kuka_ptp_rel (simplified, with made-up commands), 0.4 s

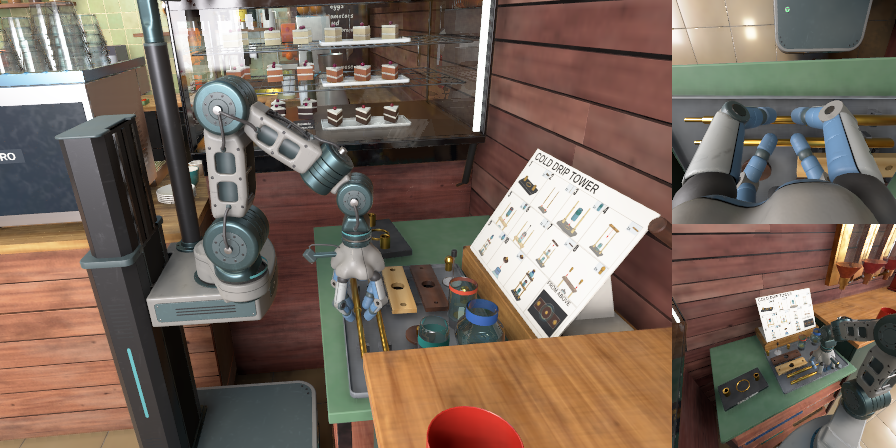R joints 65 -57 -5 139 0 45 -53, 372 -186 52, 0 0 -100, 72 70 0, 34, tips 0 -27 158, 27 0 157, 0 27 157, -27 0 157. Torso joints 473. Camera 300 -1021 625, 3 91 -41, 100 -6 -4

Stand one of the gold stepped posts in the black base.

PTP_REL {A1 3.56, A2 -4.92, A3 5.58, A4 -0.77, A5 0.06, A6 -4.69, A7 1.33}
GRIP(34.9)
